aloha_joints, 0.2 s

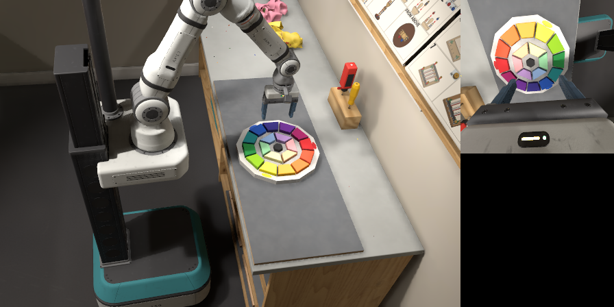R joints -2 21 119 -1 40 94, 501 11 213, 0 -1 -100, -100 4 0, 89. Torso joints 524. Base. Camera 26 -1119 1311, 18 65 -74, 98 -20 6
[-0.030, 0.360, 2.086, -0.015, 0.702, 1.649, 0.81, 0.524, 0.000, 0.000, 0.000]

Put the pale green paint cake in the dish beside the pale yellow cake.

[-0.029, 0.359, 2.081, -0.015, 0.708, 1.648, 0.83, 0.524, 0.000, 0.000, 0.000]
